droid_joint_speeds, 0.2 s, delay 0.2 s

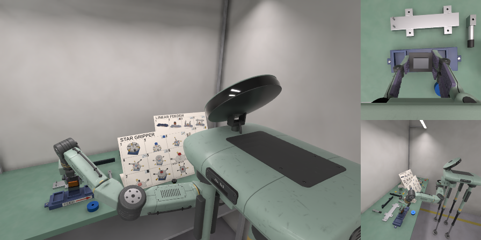R joints -92 95 69 63 -95 -89 -150, 630 557 968, 42 2 -91, -5 -100 -4, 47. Torso joints 605. Base. Camera -317 468 1580, 84 -44 -33, -46 -89 3

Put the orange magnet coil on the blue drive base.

[0.00, -0.02, 0.04, 0.01, 0.01, 0.03, -0.02, 0.69, 0.002, 0.000, 0.000, 0.00]
